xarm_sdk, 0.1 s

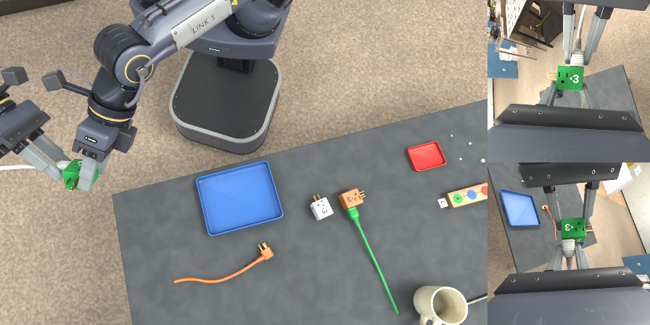R 690 -13 343, 34 77 -55, 71 17 68, 23. L 684 48 350, 70 -21 -68, -71 -16 -68, 44. Camera 750 348 936, -27 -10 -96, -31 95 -1
right.set_servo_cartesian([690.0, -12.8, 342.8, 128.6, -29.1, 134.9])
right.set_gripper_position(179)
left.set_servo_cartesian([684.1, 48.3, 350.4, -135.1, -15.5, -92.1])
left.set_gripper_position(344)

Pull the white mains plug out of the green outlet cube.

right.set_servo_cartesian([694.4, -25.0, 343.1, 129.0, -28.4, 133.8])
right.set_gripper_position(1)
left.set_servo_cartesian([683.3, 57.7, 350.5, -135.0, -14.5, -91.6])
left.set_gripper_position(269)
